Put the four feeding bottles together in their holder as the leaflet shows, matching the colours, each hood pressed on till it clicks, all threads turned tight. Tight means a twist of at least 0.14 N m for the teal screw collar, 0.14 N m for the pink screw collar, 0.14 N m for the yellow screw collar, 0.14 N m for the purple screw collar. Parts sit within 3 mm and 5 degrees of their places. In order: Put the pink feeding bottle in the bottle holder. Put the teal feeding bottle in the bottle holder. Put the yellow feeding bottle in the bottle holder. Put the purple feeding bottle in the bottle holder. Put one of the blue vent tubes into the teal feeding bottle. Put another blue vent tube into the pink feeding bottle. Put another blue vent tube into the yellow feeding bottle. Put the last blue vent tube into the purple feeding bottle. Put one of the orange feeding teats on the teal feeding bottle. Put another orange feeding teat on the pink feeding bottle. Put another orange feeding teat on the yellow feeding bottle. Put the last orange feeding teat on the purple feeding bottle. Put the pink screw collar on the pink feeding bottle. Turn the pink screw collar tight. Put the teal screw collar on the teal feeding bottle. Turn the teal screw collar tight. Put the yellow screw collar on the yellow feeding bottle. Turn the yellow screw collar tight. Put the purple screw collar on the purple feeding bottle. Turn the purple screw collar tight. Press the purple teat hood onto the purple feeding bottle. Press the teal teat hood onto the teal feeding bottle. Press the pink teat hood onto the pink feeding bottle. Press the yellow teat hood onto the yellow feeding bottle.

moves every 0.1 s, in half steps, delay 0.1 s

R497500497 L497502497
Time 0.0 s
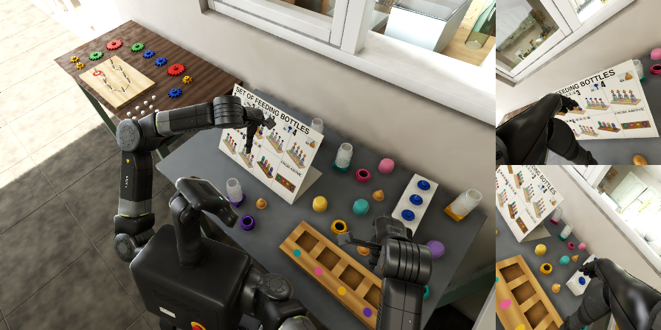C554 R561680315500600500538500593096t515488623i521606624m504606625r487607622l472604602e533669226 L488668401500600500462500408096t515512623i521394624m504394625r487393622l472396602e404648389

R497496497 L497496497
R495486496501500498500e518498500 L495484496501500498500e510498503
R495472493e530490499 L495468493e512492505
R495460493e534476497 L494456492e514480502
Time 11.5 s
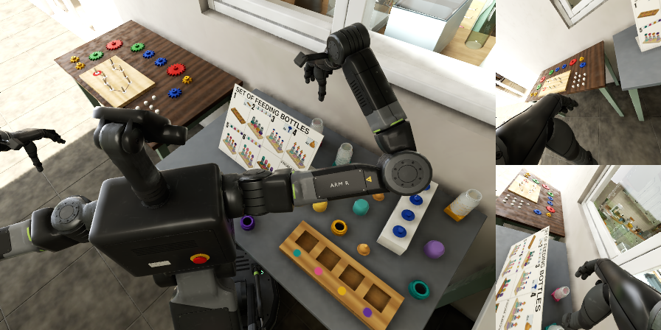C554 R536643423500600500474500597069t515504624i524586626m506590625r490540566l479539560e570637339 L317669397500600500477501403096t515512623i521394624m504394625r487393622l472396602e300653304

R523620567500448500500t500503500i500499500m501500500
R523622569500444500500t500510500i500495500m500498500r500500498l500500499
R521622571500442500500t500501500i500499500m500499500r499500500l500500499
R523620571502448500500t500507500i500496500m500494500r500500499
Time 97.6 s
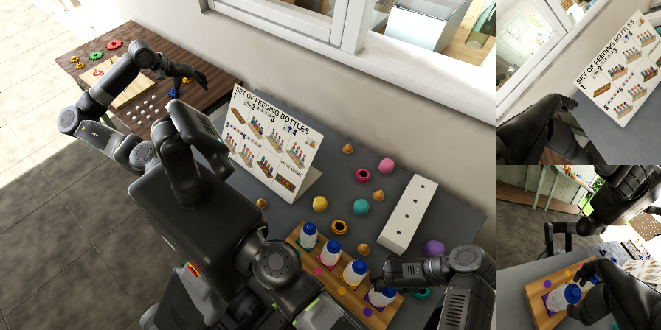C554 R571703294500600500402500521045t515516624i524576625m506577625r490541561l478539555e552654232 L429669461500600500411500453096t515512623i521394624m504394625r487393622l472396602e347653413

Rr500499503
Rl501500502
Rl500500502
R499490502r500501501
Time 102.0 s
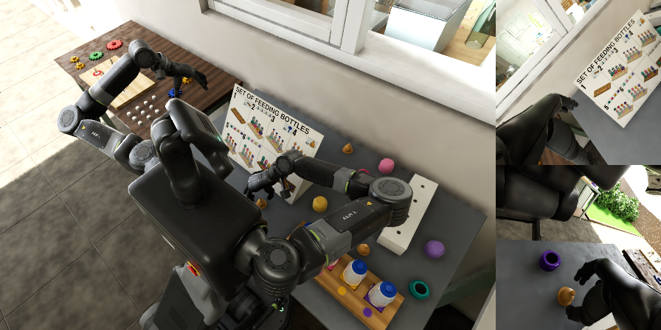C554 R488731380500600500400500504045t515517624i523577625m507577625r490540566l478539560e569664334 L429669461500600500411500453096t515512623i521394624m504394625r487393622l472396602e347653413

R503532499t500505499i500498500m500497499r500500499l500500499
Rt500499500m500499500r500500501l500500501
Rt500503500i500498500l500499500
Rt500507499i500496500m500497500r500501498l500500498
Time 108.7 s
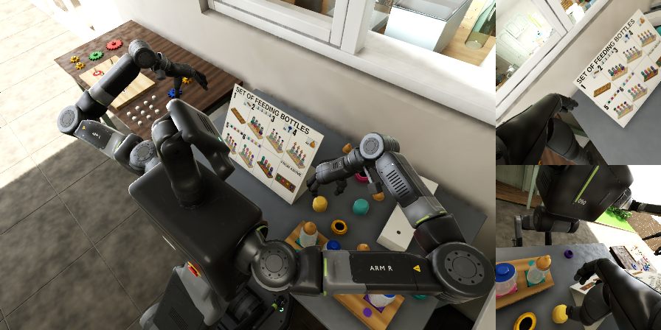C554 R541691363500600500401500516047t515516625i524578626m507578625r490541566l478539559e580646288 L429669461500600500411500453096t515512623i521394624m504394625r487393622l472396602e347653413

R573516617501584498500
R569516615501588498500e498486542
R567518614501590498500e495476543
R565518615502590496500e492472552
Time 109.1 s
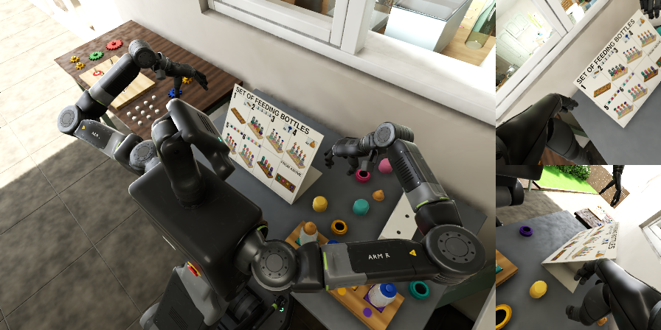C554 R556694386499600499425500566047t515516625i524578626m507578625r490541566l478539559e580645296 L429669461500600500411500453096t515512623i521394624m504394625r487393622l472396602e347653413

R561520618504588497500e488472564
R561522622504586497500e481472585
R557524625504578497500e471472598
R550530625501570498500e459478612
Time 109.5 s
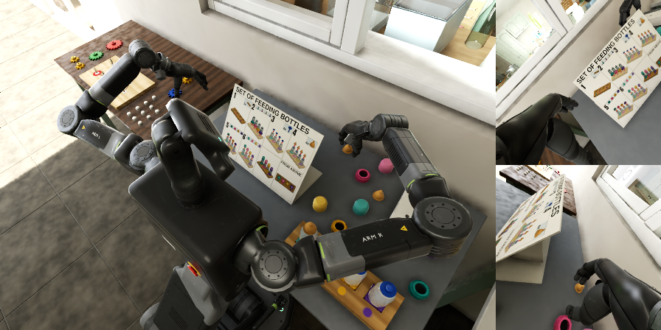C554 R569697409499600499475501597047t515516625i524578626m507578625r490541566l478539559e578640310 L429669461500600500411500453096t515512623i521394624m504394625r487393622l472396602e347653413

R543552617501562498500
R536578602502554496500
R528606574502544496500
R517616548502536496500
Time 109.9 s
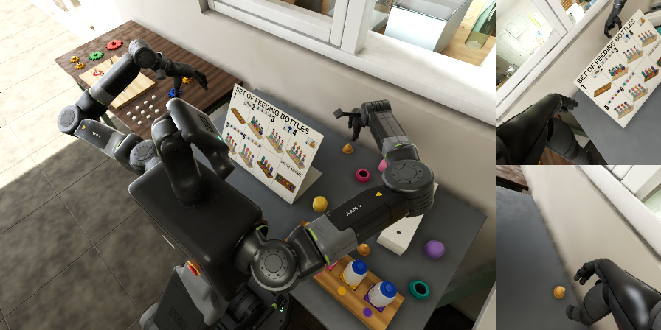C554 R578706432499600499518501598047t515516625i524578626m507578625r490541566l478539559e570641332 L429669461500600500411500453096t515512623i521394624m504394625r487393622l472396602e347653413

R509604521501526498500e472542546
R503578506503518499500e481522526
R502544501e491510513
hold
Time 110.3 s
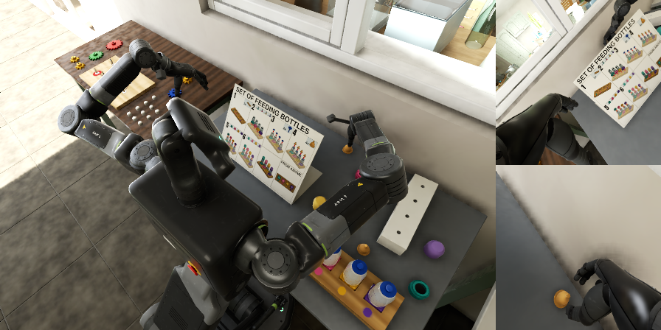C554 R580725439499600500537501593047t515516625i524578626m507578625r490541566l478539559e565650343 L429669461500600500411500453096t515512623i521394624m504394625r487393622l472396602e347653413

hold
hold
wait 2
R500502496
hold
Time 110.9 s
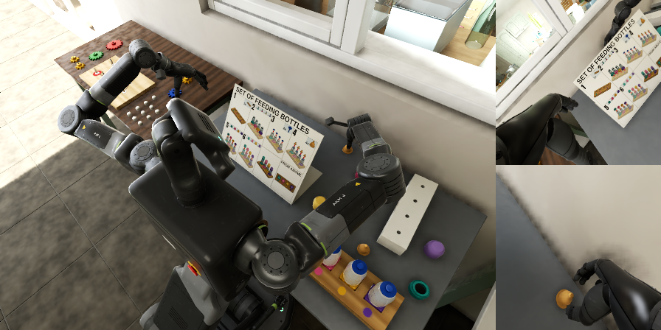C554 R580727439500600500538500593047t515516625i524578626m507578625r490541566l478539559e564651344 L429669461500600500411500453096t515512623i521394624m504394625r487393622l472396602e347653413

hold
hold
R499522497t500503500i500499500m500499500
R499542497t501508499i500497499m500497499l501500500
R499552497t500503500i500497500m500498500
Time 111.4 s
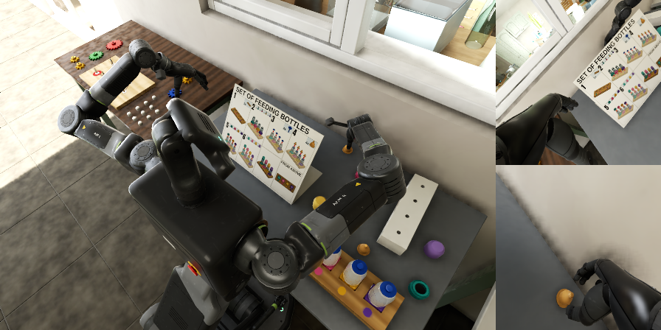C554 R580728439500600500538500593047t515516625i524578626m507578625r490541566l478539559e564652343 L429669461500600500411500453096t515512623i521394624m504394625r487393622l472396602e347653413

R501546498t500503500i500498500e496534503
R498530499t500498500i500498500m500498500e499526497
R499514497
Ri500499500m500499500
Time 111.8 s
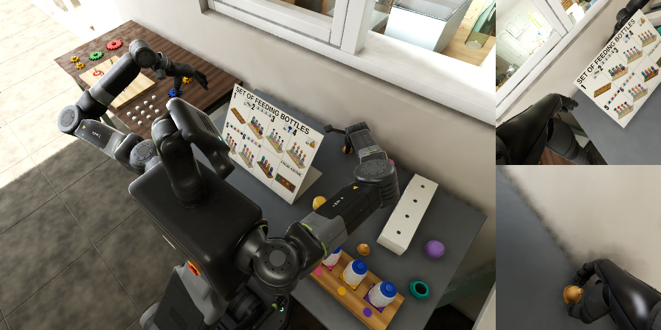C554 R580737439500600500538500593039t515521625i524575626m506576625r490541566l479539559e564659344 L429669461500600500411500453096t515512623i521394624m504394625r487393622l472396602e347653413

hold
hold
Rt500505500i500495500m500495500
R501502498
Ri500495500m500495500
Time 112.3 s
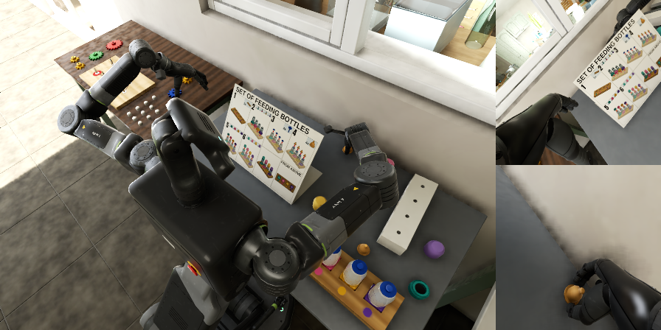C554 R580737439500600500538500593038t515520624i524573626m506574625r490541566l479539559e564659344 L429669461500600500411500453096t515512623i521394624m504394625r487393622l472396602e347653413

Rt500504500i500496500m500495500
Rt499500500i500499500m500499500
Rt500505499i500497499m500498499r500500499l500500499
Rt500502500i500499500m500499500r500499500l500500501
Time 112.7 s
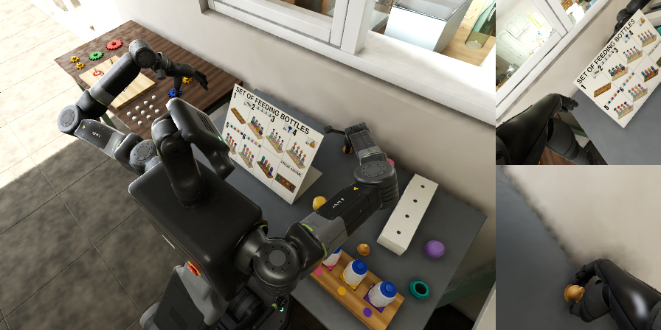C554 R580737439500600500538500593027t515525624i524567625m506567625r490541566l479539559e564659344 L429669461500600500411500453096t515512623i521394624m504394625r487393622l472396602e347653413

Rt500502500i500499500l500500501
Rt500505499i499497499m500497499r500500499l500500499
R501488498500498500500t501510497i499495498m500495498r500500497l501500497
R501466498500496500500t501509498i499496499
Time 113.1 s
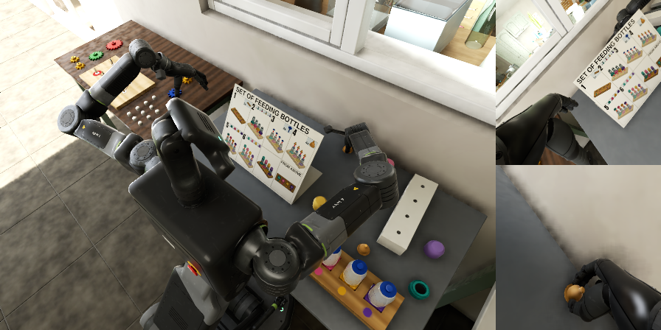C554 R580737439500600500538500593025t515527624i524566625m506567625r490540566l479539560e564659344 L429669461500600500411500453096t515512623i521394624m504394625r487393622l472396602e347653413

R500430496500488500500i500496500r500500497l501501497
R499396490500478500500t500508498i500495499m500495498r500500497
R491376475500466500500t500508498m499495499l500500498e531432451
R484374450500458500500t500507498i499496499r500500497l500500498e538432434
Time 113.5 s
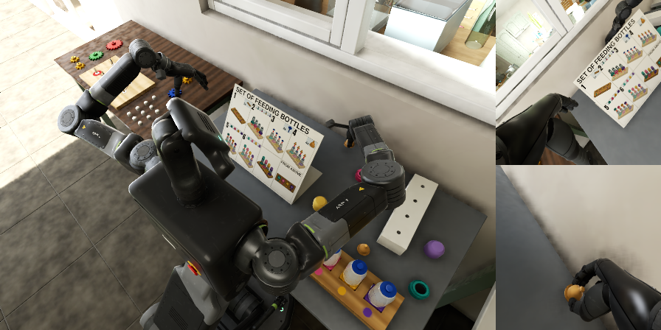C554 R580725438500600500531500595022t515528624i524565625m507566624r490540562l479540556e567654340 L429669461500600500411500453096t515512623i521394624m504394625r487393622l472396602e347653413

R473392419500450500500t500506499i499497500l500500498e546448407
R467418390499440502500t500505499m500497499r500501497l500501498e549470390
R461448371499432502500t500504499i500498499e545490381
R457468362499422502500t500503500i500499500m500499500r500502499l500501499
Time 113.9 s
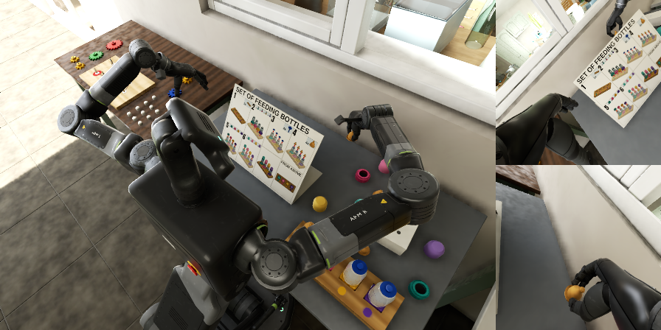C554 R576705428501600500504500600021t515528624i523565625m506565625r490540559l479540553e575644323 L429669461501600500411500453096t515512623i521394624m504394625r487393622l472396602e347653413

R454480359497414501500t500502500r500501501l500500501
R454486359497410501500t500501500i500500501r500501502l500500502
R455488361498408504500m501500500r500500503l501499503e510516423
R456488360498406504500t500500499r500499503e505508437
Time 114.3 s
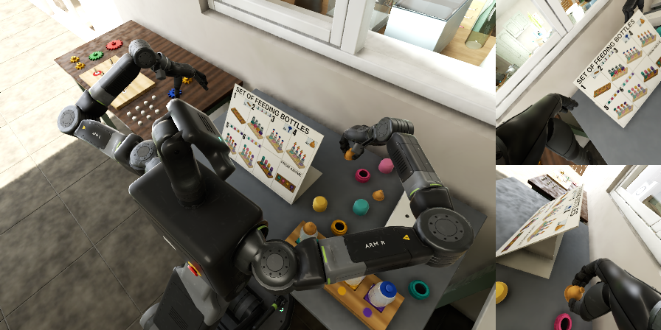C554 R566697398502600500446501584023t515528624i524565626m506565625r490542559l478541553e580647302 L429669461500600500411500453096t515512623i521394624m504394625r487393622l472396602e347653413

R456488360496406503500i500500499r500499503l501499502e501502439
R455488357496410503500r500499503l500500502e499504443
R456488360496418503500t500500501l500500502e497500439
R455488357496426503500t500503500i500499500m499498499e494498433
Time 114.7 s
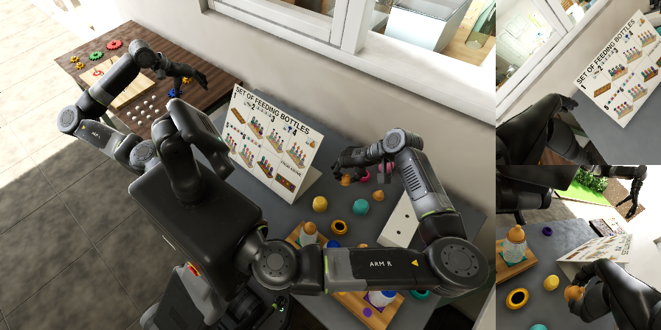C554 R556694371501600501407501537024t515527624i524565625m507566625r490540562l479540556e581649289 L429669461501600500411500453096t515512623i521394624m504394625r487393622l472396602e347653413

R456486360497436501500t501508499i500497500m499497499r499501498l500500499e489498428
R456488360497444501500t501507499r500500497l500500498e484498421
R459494363497454501500t501505499r500500497
R459508370496460503500t500502499r500501498l500501498
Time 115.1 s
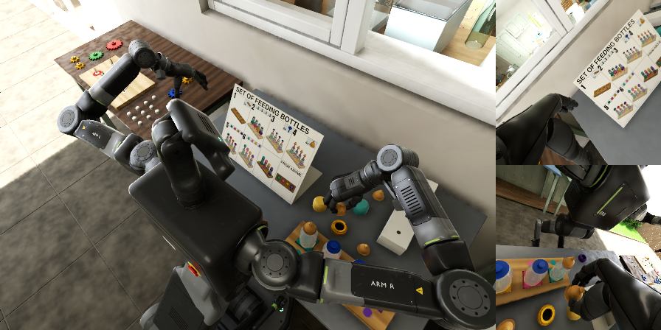C554 R547691344501600501400501492022t515528624i524565626m506566625r490541562l479540556e578649274 L429669461501600500411500453096t515512623i521394624m504394625r487393622l472396602e347653413

R468526400496470503500t500501500i500498500r500501500l500500499
R483544443497482501500i500499500m500499500l501500500
R497544480497492501500t500501500r500500502l501499502
R501528498
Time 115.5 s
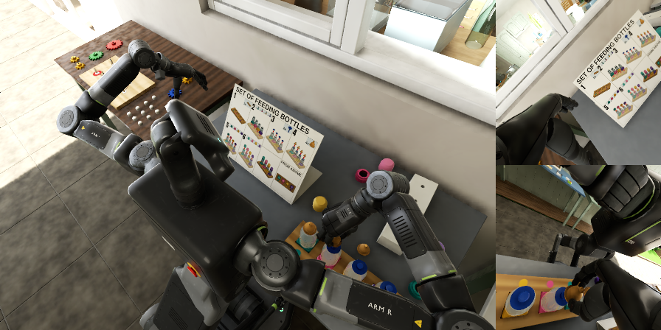C554 R540694324501600501404501471023t515527624i524564626m506565625r490541561l478540555e574651260 L429669461501600500411501453096t515512623i521394624m504394625r487393622l472396602e347653413

Rr500499502l500500502
Rr500499502
Rt500501500l500500501
hold
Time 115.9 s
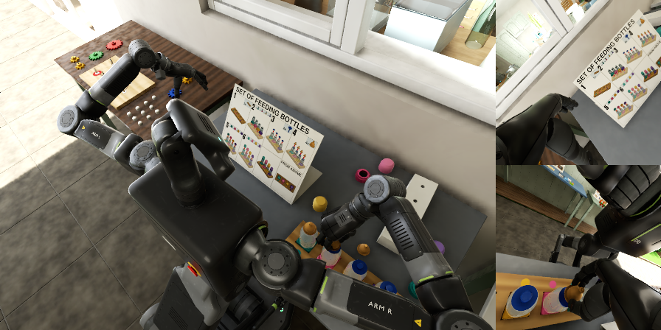C554 R540697324500600500405500470023t515526624i524564626m506565625r490540563l479540557e574652260 L429669461500600500411500453096t515512623i521394624m504394625r487393622l472396602e347653413

Rr500500501l500500501
R504504502
R504504505
R503504504
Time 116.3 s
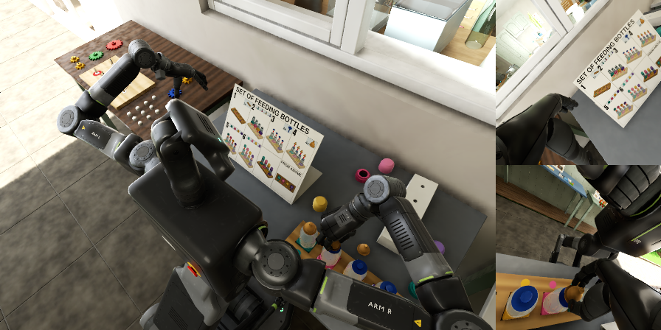C554 R540698324500600500405500470024t515526625i524564626m506565625r490540564l478540558e574652260 L429669461500600500411500453096t515512623i521394624m504394625r487393622l472396602e347653413

hold
Ri500500499
hold
R503504499
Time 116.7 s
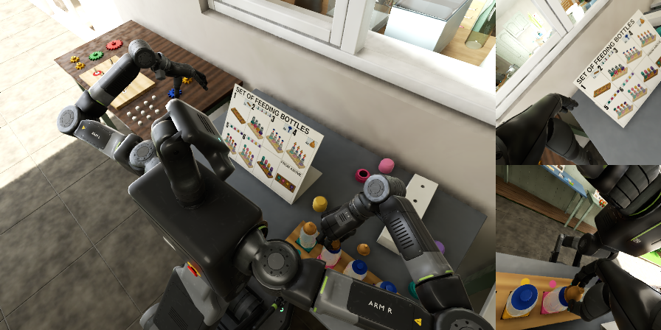C554 R540698324500600500405500470024t515526625i524564626m506565625r490540565l478540558e574652261 L429669461500600500411500453096t515512623i521394624m504394625r487393622l472396602e347653413

R504508497
R504512497
R502514496
R501514498
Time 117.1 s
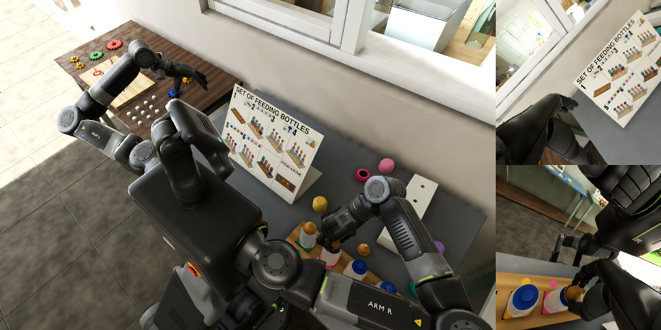C554 R540699324500600500405500470024t515526625i524565625m506565625r490540565l478540558e574652260 L429669461500600500411500453096t515512623i521394624m504394625r487393622l472396602e347653413

R503514499
R502514501m501500500
R502514501
R502514501
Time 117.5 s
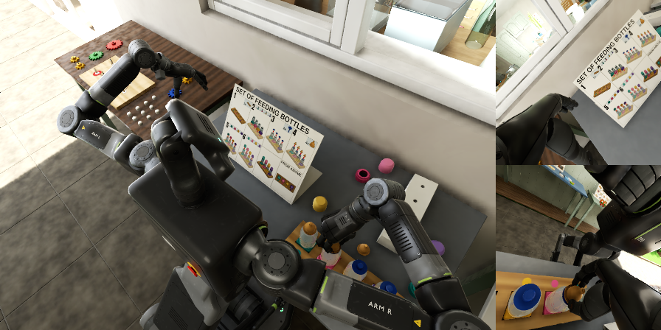C554 R540701323500600500405500470024t515526625i524565625m506565625r490540565l478540558e573653260 L429669461500600500411500453096t515512623i521394624m504394625r487393622l472396602e347653413

hold
R502506501
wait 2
Rt500501500
Rt500499500
Ri500501500m500501500
Rt500498500i500502500m500502500
Rt500498500i500503500m500503500
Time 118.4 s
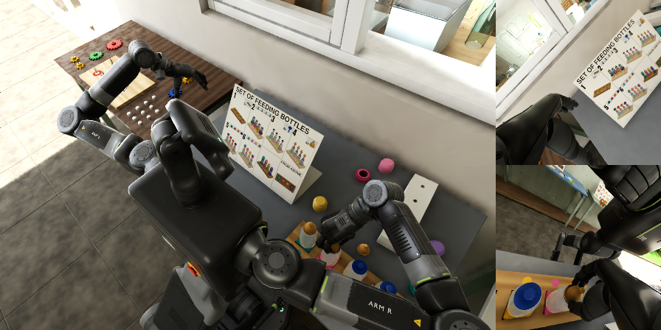C554 R540702323500600500405500470026t515525625i524566625m507567625r490540565l478540558e573653260 L429669461500600500411500453096t515512623i521394624m504394625r487393622l472396602e347653413

Rt500497500i500504500m500504500
Rt500493500i500509500m500509500r500500501l500500501
R502494501t500492500i500510501m500510500
R502474501500502500500
R511450504500504500500
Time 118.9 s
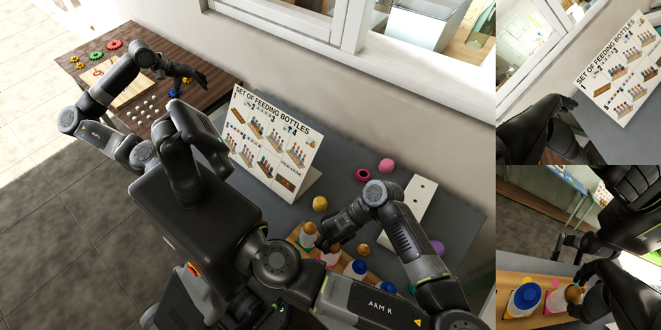C554 R540702323500600500405500470041t514518625i524574625m507575625r490540565l478540559e573653260 L429669461500600500411500453096t515512623i521394624m504394625r487393622l472396602e347653413

R534430509500508500500
R565430519500512500500m499500500e504476509
R599454531500516500500e507480520
R618494539500522500500
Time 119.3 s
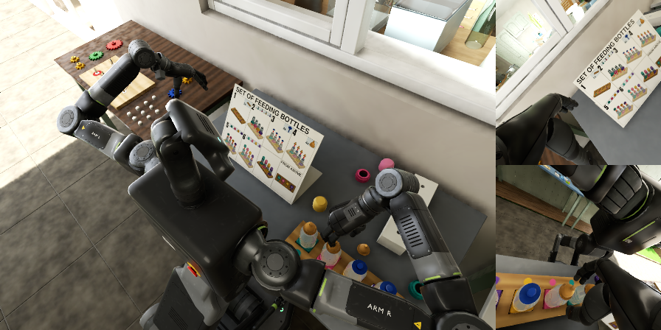C554 R546689325500600500403500475048t514515625i524578626m507579625r490540565l478540559e573650260 L429669461501600500411501453096t515512623i521394624m504394625r487393622l472396602e347653413

R614542537500526500500r500500501
R595584531498526499500
R561618518498524499500
R532634508501520498500
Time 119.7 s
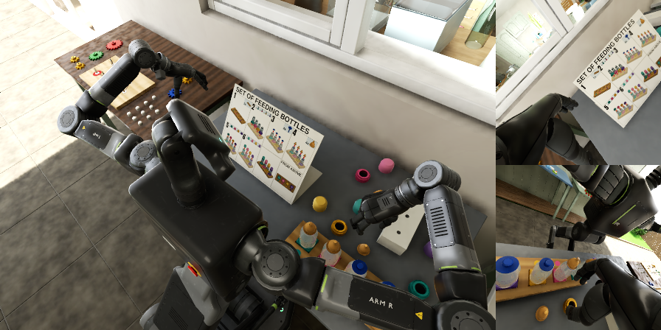C554 R567694332500600500400500491048t514515625i524578626m506579625r490540566l478540559e575651264 L429669461500600500411500453096t515512623i521394624m504394625r487393622l472396602e347653413

R512638502501516498500e499522497
R504624500501512498500
R500596500
R500564500501504498500
